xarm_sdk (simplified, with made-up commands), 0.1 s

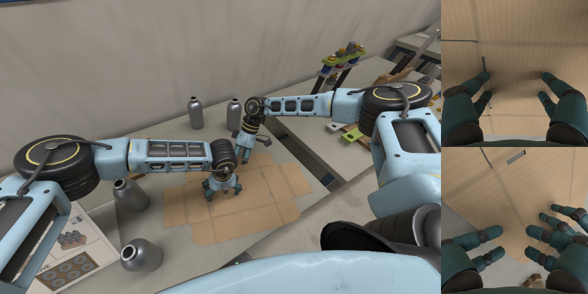R 436 -185 38, -29 34 -89, -79 44 43, 29, tips 19 -23 109, 19 23 109, -19 23 109, -19 -22 109. L 346 -93 16, 0 1 -100, -5 -100 -1, 81, tips 18 50 131, 19 -47 131, -19 -48 131, -19 50 131. Base. Camera 122 -22 574, 59 -17 -79, -28 -96 0
right.set_servo_cartesian([435.8, -185.3, 37.8, 154.3, 8.1, -123.2])
right.set_gripper_position(222)
right.move_thumb(18.6, -22.6, 109.1)
right.move_index(18.6, 22.8, 108.6)
right.move_middle(-18.6, 22.8, 108.7)
right.move_ring(-18.6, -22.2, 108.8)
left.set_servo_cartesian([345.9, -92.5, 16.2, -179.7, -0.2, -2.9])
left.set_gripper_position(618)
left.move_thumb(18.4, 50.5, 130.8)
left.move_index(18.6, -46.9, 131.1)
left.move_middle(-18.6, -47.7, 131.0)
left.move_ring(-18.6, 49.7, 130.6)
base.move(0.0, 0.0, 0.0)

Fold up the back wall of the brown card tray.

right.set_servo_cartesian([461.7, -167.7, 37.3, 158.5, 4.6, -116.5])
right.set_gripper_position(221)
right.move_thumb(18.6, -22.0, 108.7)
right.move_index(18.6, 22.9, 108.6)
right.move_middle(-18.6, 22.9, 108.6)
right.move_ring(-18.6, -22.1, 108.8)
left.set_servo_cartesian([347.4, -90.5, 2.3, -179.0, -0.1, -2.5])
left.set_gripper_position(644)
left.move_thumb(19.4, 50.4, 131.3)
left.move_index(18.6, -49.8, 131.3)
left.move_middle(-18.6, -50.2, 131.1)
left.move_ring(-18.6, 50.5, 131.0)
base.move(0.0, 0.1, 0.0)
